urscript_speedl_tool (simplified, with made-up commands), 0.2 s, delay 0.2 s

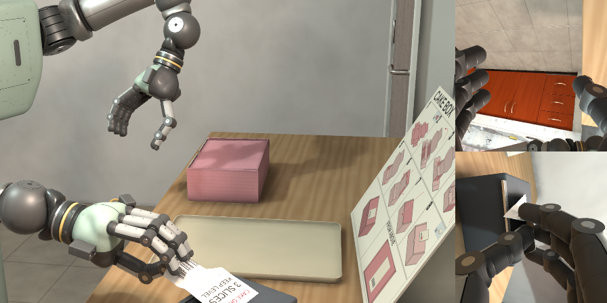R -75 396 774, 93 22 -28, 19 -97 -13, 0, tips 0 -5 143, 23 -2 144, 0 7 146, -23 -1 144. L -191 357 1255, -40 85 -33, 84 20 -50, 79, tips 0 49 145, 23 -48 146, 0 -48 147, -23 -47 147. Base. Camera 508, 0 30 95, 100 2 0

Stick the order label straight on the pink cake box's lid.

right: speedl(in_tool([-0.005, 0.038, -0.013, -0.03, 0.00, -0.01]), a=5)
right: rq_move(255)
right: set_thumb([0.000, 0.000, 0.000])
right: set_index([0.000, 0.000, 0.000])
right: set_middle([0.000, -0.006, -0.001])
right: set_ring([0.000, 0.000, 0.000])
left: speedl(in_tool([0.000, 0.000, 0.000, 0.00, 0.00, 0.00]), a=5)
left: rq_move(93)
left: set_thumb([0.000, 0.000, 0.000])
left: set_index([0.000, 0.000, 0.000])
left: set_middle([0.000, 0.000, 0.000])
left: set_ring([0.000, 0.000, 0.000])
set_base([0.000, 0.000, 0.00])
